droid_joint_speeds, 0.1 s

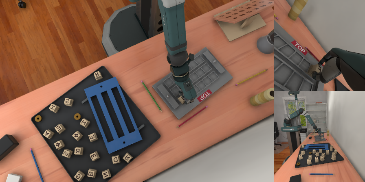R joints -87 55 93 -11 -11, 89 650 804, 12 10 -99, -10 99 9, 12, tips 15 27 124, 15 65 125, 7 44 69. Torso joints 637. Base. Camera 378 768 1849, -10 -22 -97, -90 44 0

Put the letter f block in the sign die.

[-0.01, 0.05, -0.10, 0.13, 0.01, 1.00, 0.000, 0.000, 0.000, 0.000, 0.000, 0.000, 0.000, 0.000, 0.000, 0.000, 0.000, 0.000, 0.00]
